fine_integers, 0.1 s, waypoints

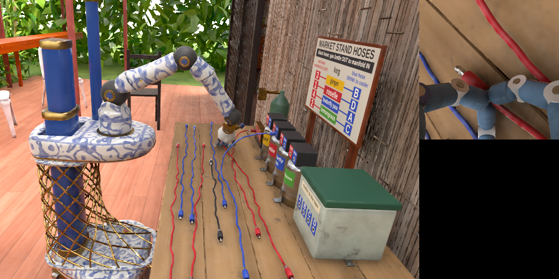R 560 149 11, -4 62 -79, 6 -79 -62, 4, tips 0 -9 127, 10 3 132, -10 2 132. Base. Camera 383 -1339 606, 7 93 -36, 100 -4 7
55956,14927,1060,-24761,-848,236,362,0,-925,12737,983,280,13154,-965,248,13186,0,0,0

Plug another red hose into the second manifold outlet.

56072,14238,4579,-24749,-850,212,0,0,-745,12823,-196,-122,12431,158,-137,12344,30,-2,2
